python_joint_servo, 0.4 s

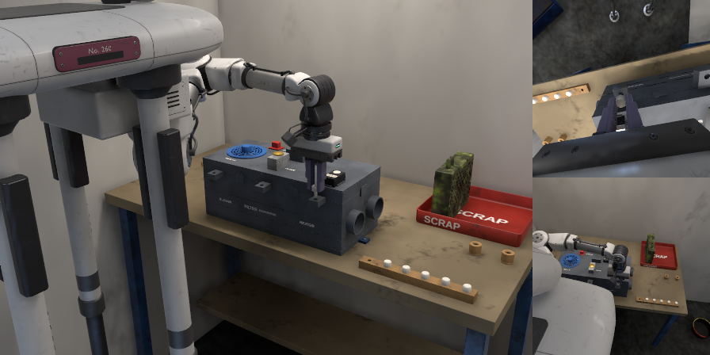R joints -40 104 80 131 -107 -88 -97, 548 -164 168, 0 0 -100, -8 100 0, 15. Torso joints 633. Base. Camera -447 -881 670, 70 61 -37, 65 -76 -2
arm.servo_j([-0.698, 1.815, 1.394, 2.292, -1.868, -1.539, -1.691])
arm.gripper.move(0.015)
torso.move(0.633)
base.move(0.000, 0.000, 0.000)

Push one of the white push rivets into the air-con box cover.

arm.servo_j([-0.688, 1.790, 1.470, 2.309, -1.800, -1.498, -1.703])
arm.gripper.move(0.000)
